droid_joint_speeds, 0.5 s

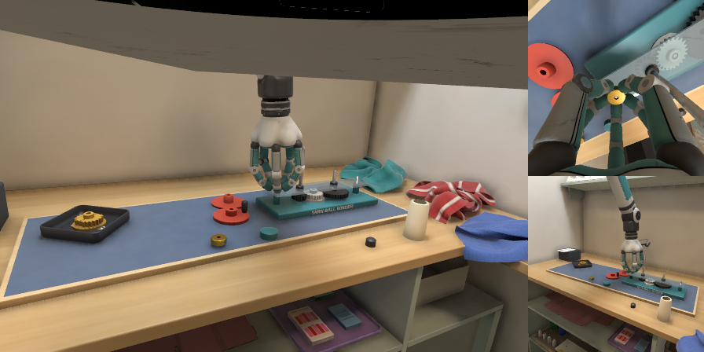R joints -11 59 83 -9 36 169, 661 91 76, 4 -9 -100, -88 -48 1, 21, tips 0 -19 146, 18 -6 145, 10 15 146, -10 15 146, -17 -6 145. Torso joints 861. Camera -28 182 289, 96 -8 -27, -7 -100 5

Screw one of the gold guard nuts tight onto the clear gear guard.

[-0.01, -0.05, 0.04, 0.01, 0.00, -0.14, 0.85, 0.000, -0.023, 0.010, 0.021, -0.008, 0.011, 0.013, 0.022, 0.013, -0.009, 0.029, 0.015, -0.023, -0.004, 0.010, 0.000]
